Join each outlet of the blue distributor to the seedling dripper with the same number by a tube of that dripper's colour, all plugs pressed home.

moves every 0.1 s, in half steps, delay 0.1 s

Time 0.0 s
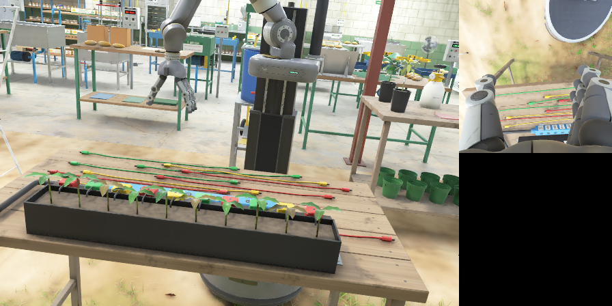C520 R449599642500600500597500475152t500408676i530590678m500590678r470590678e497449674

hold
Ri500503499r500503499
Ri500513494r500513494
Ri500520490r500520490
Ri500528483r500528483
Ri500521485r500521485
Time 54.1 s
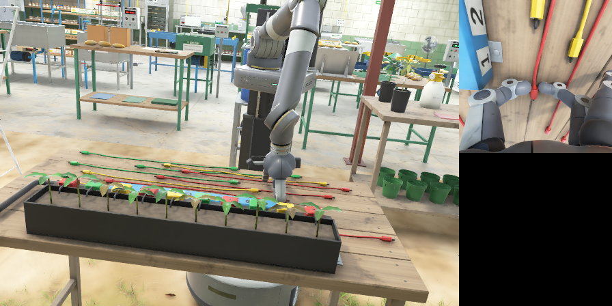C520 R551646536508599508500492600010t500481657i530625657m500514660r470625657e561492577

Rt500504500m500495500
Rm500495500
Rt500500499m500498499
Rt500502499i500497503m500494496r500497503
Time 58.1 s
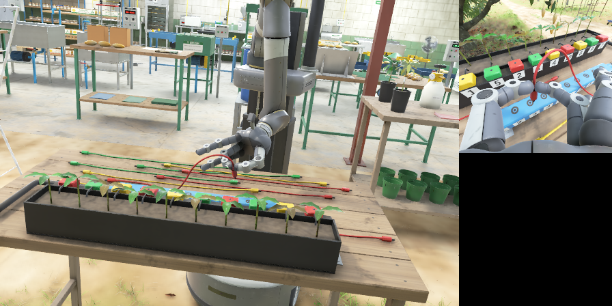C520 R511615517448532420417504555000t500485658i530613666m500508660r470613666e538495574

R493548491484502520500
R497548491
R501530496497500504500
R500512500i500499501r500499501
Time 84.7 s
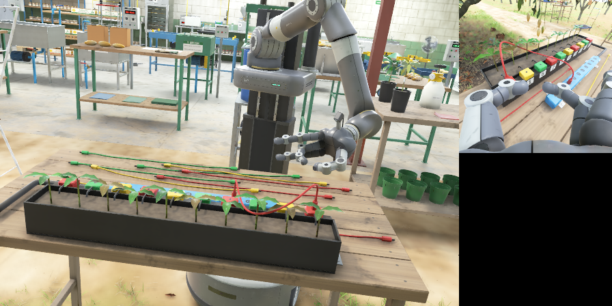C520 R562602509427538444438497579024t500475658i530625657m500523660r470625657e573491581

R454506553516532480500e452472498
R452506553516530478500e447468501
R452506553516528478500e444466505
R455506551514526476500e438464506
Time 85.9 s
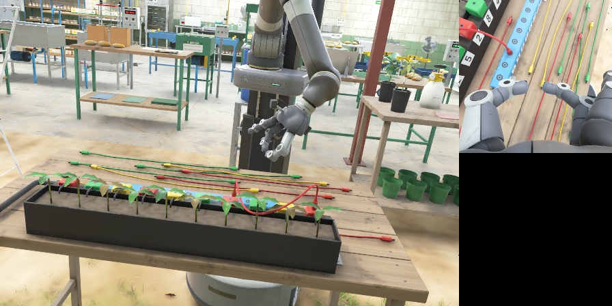C520 R536609541450587499484492598024t500475658i530625657m500523660r470625657e530470590

R476524524508514465500e410502519
R480528521506514465500
R481530519506514465500
R484534520506512463500
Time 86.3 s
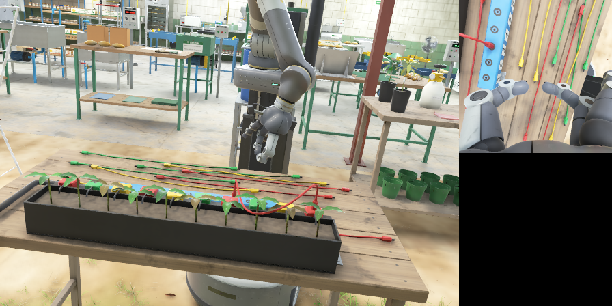C520 R532615547475596508493490599024t500475658i530625657m500523660r470625657e512472593

R485538516504512462500
R488552512502512466500
R490568510501510470500
R495570507502508478500
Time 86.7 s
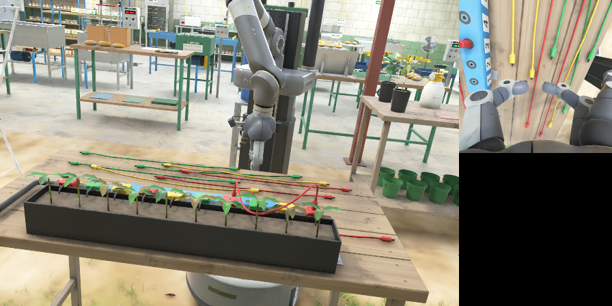C520 R530625550501599512499488599024t500475658i530625657m500523660r470625657e493482596

R498560502
R500538500
R502516500
hold
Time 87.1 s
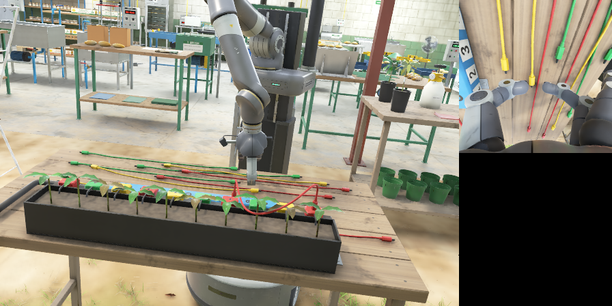C520 R530636551509599512500488599024t500475658i530625657m500523660r470625657e490490593

hold
hold
R500518500
R500538502
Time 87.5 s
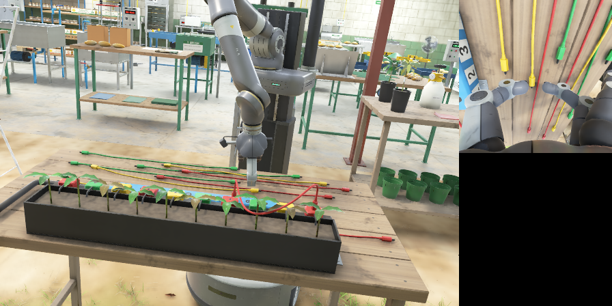C520 R529636551508599512500488599024t500475658i530625657m500523660r470625657e490490592

R501540504
R502532502500498500500
R500526502
R500524500
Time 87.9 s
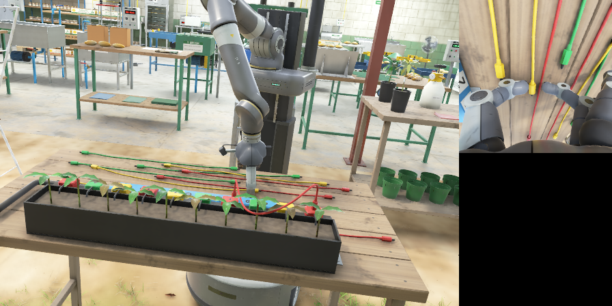C520 R530644551508599512500488599024t500475658i530625657m500523660r470625657e490496589

R500514500
R502506502
hold
hold
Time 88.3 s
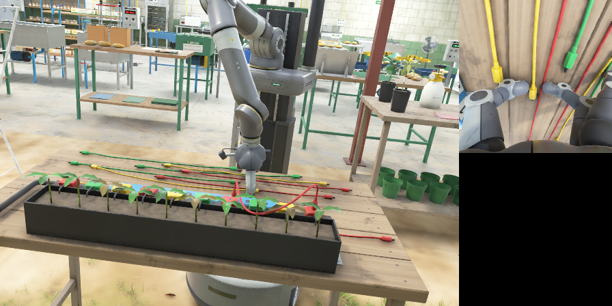C520 R529646551508599512500488599024t500476657i530625657m500523660r470625657e491497589

Rt500505501m500495500
hold
hold
Rt500503501m500502501
hold
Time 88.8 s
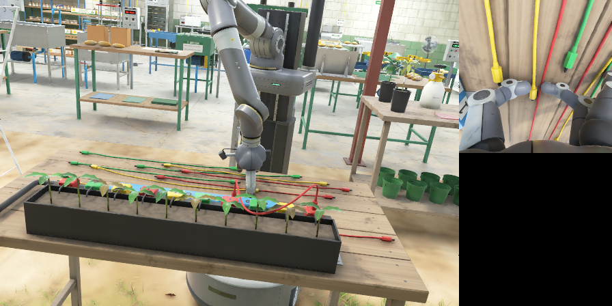C520 R530646551508599512500488599016t500480657i530625657m500520659r470625657e491497589

Rt500502501
R500506502t500502501
Rt500502501m500501501
Rt500503501
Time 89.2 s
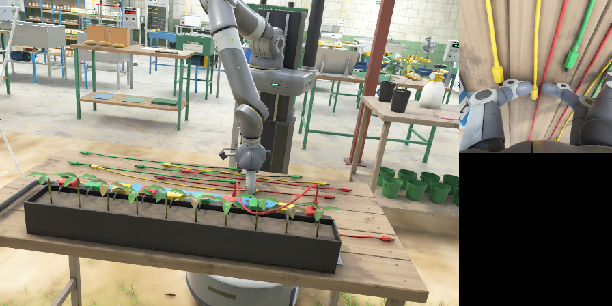C520 R530646551508599512500488599016t500483657i530625657m500522659r470625657e491497589

hold
Rt500502501
Rt500502501
Rt500502501
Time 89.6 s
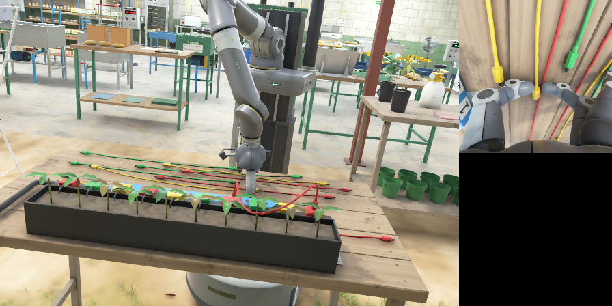C520 R530646551508599512500488599013t500486657i530625657m500522659r470625657e491497589

Rt500502501
Rt500502501m500501501
Rt500502501
Rt500503500
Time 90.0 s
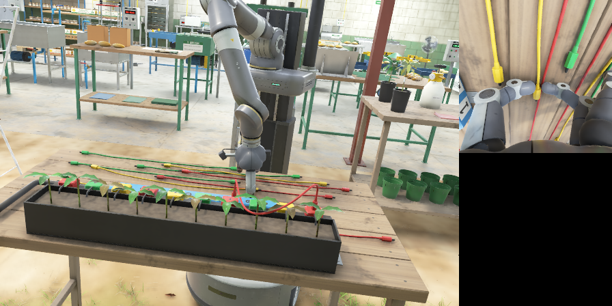C520 R530646551508599512500488599010t500488658i530625657m500522659r470625657e491497589

Rt500499500
Rt500499499i500499501m500497499r500499500
Rt500500499i500495505m500496499r500497503
Ri500493506r500496503
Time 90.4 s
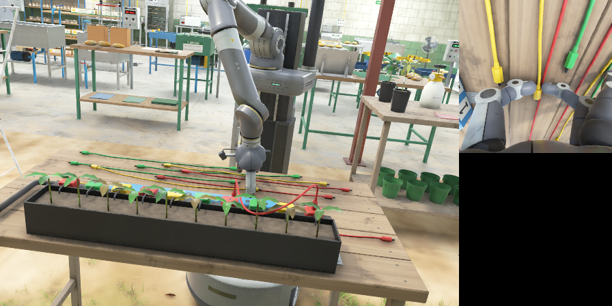C520 R530647551508599512500488599009t500489657i530624657m500521658r470623658e491497589

Rr500492506
Rm500497500r500494505
Rt500501499i500495504m500496499r500493505
Rt500502499i500494504m500495499r500493505
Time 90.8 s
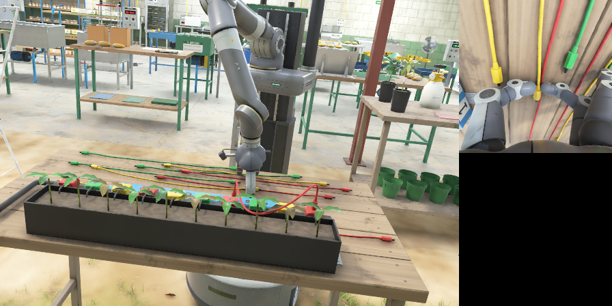C520 R530647551508599512500488599007t500489656i530617663m500519658r470617663e491497589

Ri500494504m500495499r500493504
Rt500503499i500495503m500495499r500494504
Ri500493504m500494498r500494504
Rt500503499i500493504m500494498r500495503
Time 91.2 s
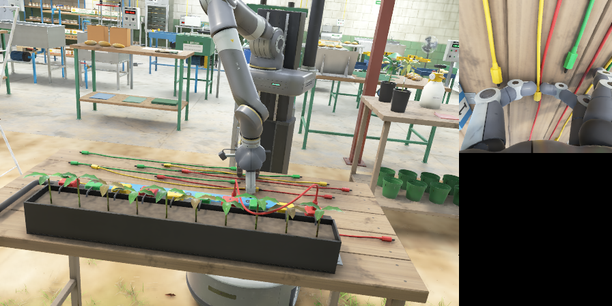C520 R529647551508599512500488599004t500490656i530610668m500517658r470609669e491497589

Rt500504499i500493504m500493498r500495503
Rt500504498i500494503m500492497r500495503
Rt500505498i500493504m500491497r500495503
Ri500493504m500490496r500495503
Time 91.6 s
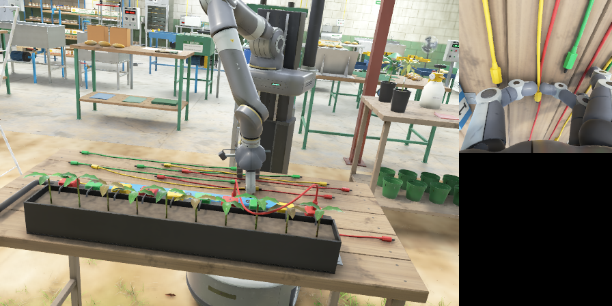C520 R529647551508599512500488599002t500491656i530605671m500517658r470602673e491497589

R500498500r500495502
R500490500t500505497i500492504m500490496
R500486500t500506497i500492504r500497501
Rm500490496r500498501
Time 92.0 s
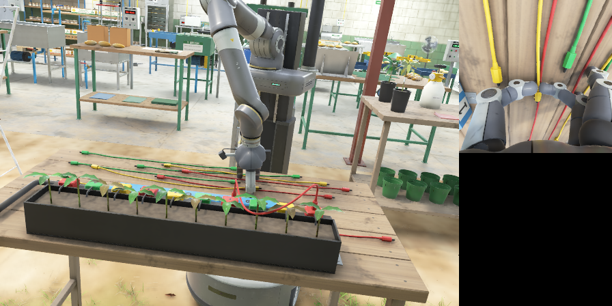C520 R529645551508599512500488599001t500492656i530598674m500516658r470597675e490496589

hold
hold
Rt500507497m500489495
hold
hold
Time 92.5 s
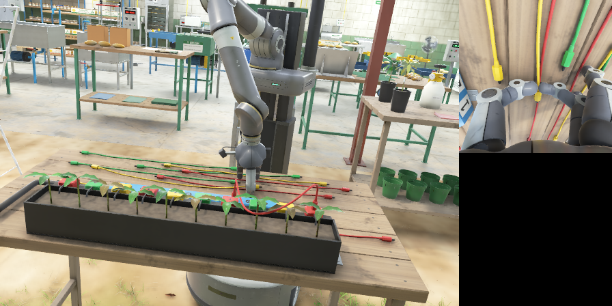C520 R529645551508599512500488599000t500492657i530596676m500516659r470595676e490496589

R500498498
R500496500
R500484500
R500460500
R498436498499496504500
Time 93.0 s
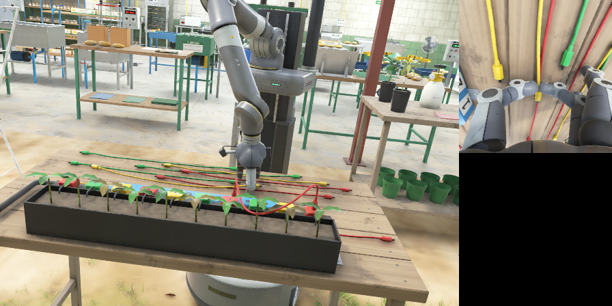C520 R529642551508599512500488599000t500492657i530595676m500516659r470595676e490492591

R492422497498490512500
R489426494497484520500
R485442493498480526500e552446505
R482458489497478530500e555458499
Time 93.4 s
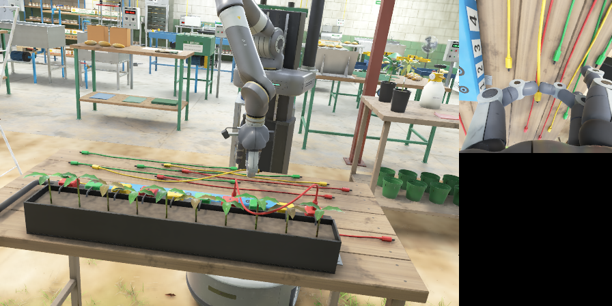C520 R527626550497599510492490599000t500492657i530595676m500516659r470595676e498478595

R478464486495476530500
R474468485493478529500
R472472485491478529500
R468476484489478529500
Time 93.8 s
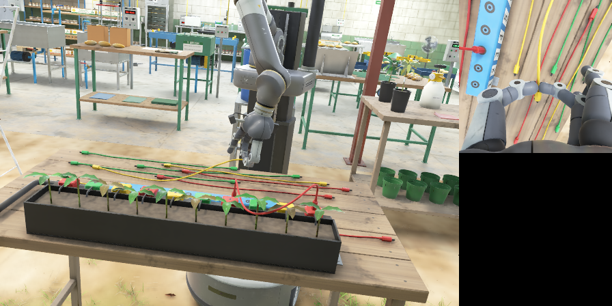C520 R521619547474597503477491597000t500492657i530595676m500516659r470595676e510471595

R463478481489478529500
R459482479489478529500
R457486476487478528500
R453490476485478528500
